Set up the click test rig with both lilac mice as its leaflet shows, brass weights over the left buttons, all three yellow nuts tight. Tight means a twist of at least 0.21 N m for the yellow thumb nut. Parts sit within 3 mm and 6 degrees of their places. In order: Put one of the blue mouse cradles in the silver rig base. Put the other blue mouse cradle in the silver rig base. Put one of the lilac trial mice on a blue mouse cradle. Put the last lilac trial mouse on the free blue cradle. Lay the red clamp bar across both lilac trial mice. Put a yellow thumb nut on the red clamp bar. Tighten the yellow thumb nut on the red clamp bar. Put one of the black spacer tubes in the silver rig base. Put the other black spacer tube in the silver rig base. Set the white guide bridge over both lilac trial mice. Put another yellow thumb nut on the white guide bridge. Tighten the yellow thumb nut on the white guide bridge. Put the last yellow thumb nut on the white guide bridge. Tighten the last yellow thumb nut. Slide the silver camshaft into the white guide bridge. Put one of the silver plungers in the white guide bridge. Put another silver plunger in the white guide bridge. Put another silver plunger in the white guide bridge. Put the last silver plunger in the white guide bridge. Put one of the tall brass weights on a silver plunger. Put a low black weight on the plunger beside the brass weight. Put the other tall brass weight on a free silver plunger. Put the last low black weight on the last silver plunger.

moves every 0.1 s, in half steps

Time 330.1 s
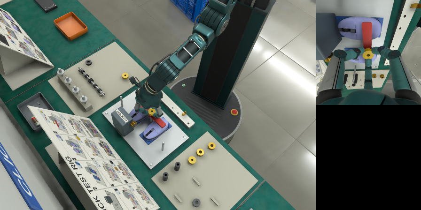C560 R499745381509600500599491514022t500481651i516509652m482511652e552677435

R503502501502604499500t499513494i481493490
R502502499500610500500i481493490
R502502499500612500500t499513494i481493490
R502502499502612499500i481493491
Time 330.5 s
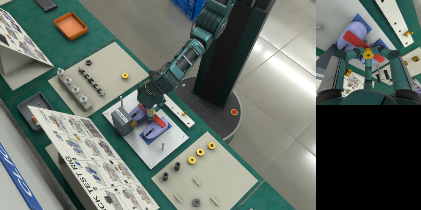C560 R499745381506600493577491437022t500481651i516509652m482511652e548673427

R501502497502612499500i481493491
R501502497502612499500i481493491
R501502497499612498500i481493490
R500502496499612498500i481493490
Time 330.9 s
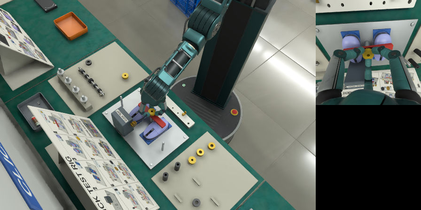C560 R499745381498600491504491400022t500481651i516509652m482510651e540664418

R498500496499612498500t499513494i481493490
R498500496499612498500i481494491m519489489
R498500496499612498500i481494491
R497500497499612498500i481494491
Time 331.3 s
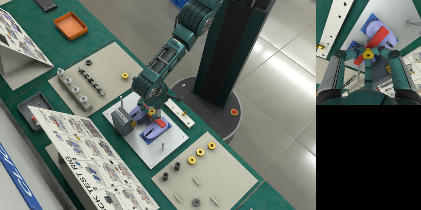C560 R499745380492600495429491431022t500480651i516509652m482510651e531656414

R497500497497612499500t499513494i481494490
R497500497497612499500i481494491
R496500500497612499500i481494491
R496500500497614499500i481494491
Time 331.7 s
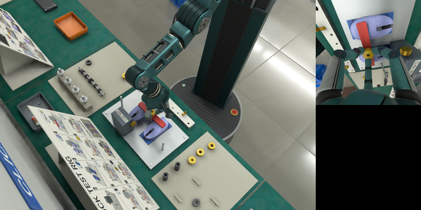C560 R499745380491600503401491507022t500480652i516509652m482510651e531661421

R496500500498614501500i481494491
R496500502498612501500i481494491
R496500502498612501500i481494491
R496500502498614501500i481494491
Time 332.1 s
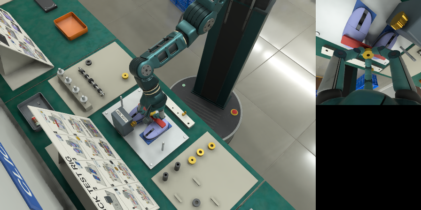C560 R499745380496599509439490579023t500480652i516509652m482510651e538670430

R497500503496614502500i481494491
R497500503497612503500i481494491
R499500503499604503500i481494491
R499500503498566501500i481494491
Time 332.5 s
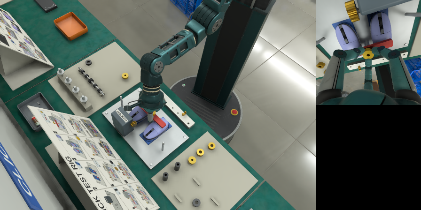C560 R498745380503600509512490599023t500480652i516509652m482510651e546676437

Ri481494491
R500500500i481494491
Ri481494491m519488489
Rt499510496i486495493m515491492
R500498500501500502500t500503499i495498498m505497498
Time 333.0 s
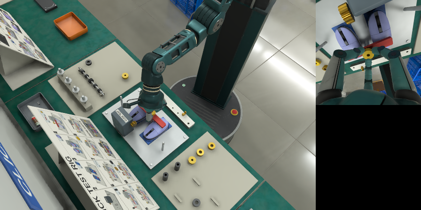C560 R498745380503600509516491598023t500480652i516509652m482510651e548677437

R502496499503498503500t500499500i501500500m499500500
R502494499503488501500t500499500
R503494501500474500500t500499500i501501500m499501500
R503494501500442500500t500498499i501501499m498501499
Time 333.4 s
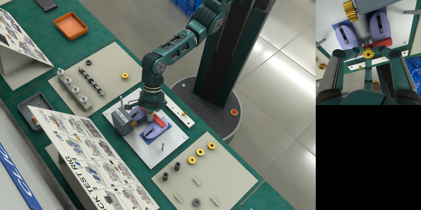C560 R499745380501599510507490599027t500478652i518511653m480511652e547677437

R501494502500408500500i501501499
R500498500500394500500t500499499m499500500
R499500498500392500500
R499500498500392500500
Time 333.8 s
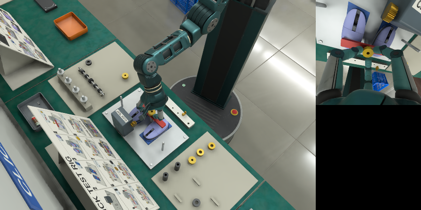C560 R499744381493599508438489578031t500476651i519511652m479512652e541672432

R500498500499390498500t500501500
R501498502499390498500t500500501i503502501
R501498502500392500500t500499501m499500500
R500500500502392499500m499501501
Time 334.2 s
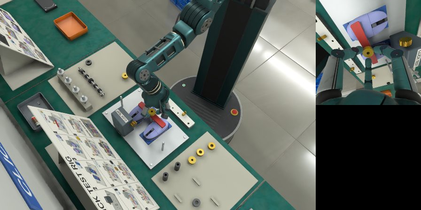C560 R499744381489599500401489507032t500476652i521512653m479512652e534665425

R500500500502392499500
R500498500500392500500
R500500500500390500500t500499500
R500500500501390502500
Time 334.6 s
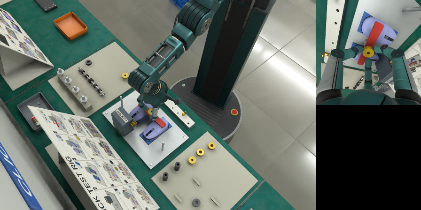C560 R499744381493599492428489432034t500475652i522513653m478513653e532659418

R499498498501392502500
R500500500500392500500
R500500500500392500500
R500500500501392502500
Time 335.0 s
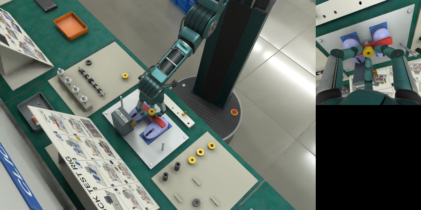C560 R499744381501599489501489401035t500474652i522513653m478513653e538663418

R500500500501392502500
R502500499501390502500
R500502500500390500500
R500502500500392500500
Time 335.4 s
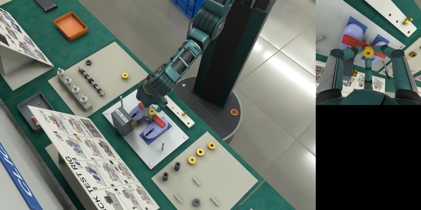C560 R499744380509599493574489434035t500474652i522513653m478513653e546671424

R500500500501392502500
R502502499498392501500
R500504500498392501500
R500504500498392501500
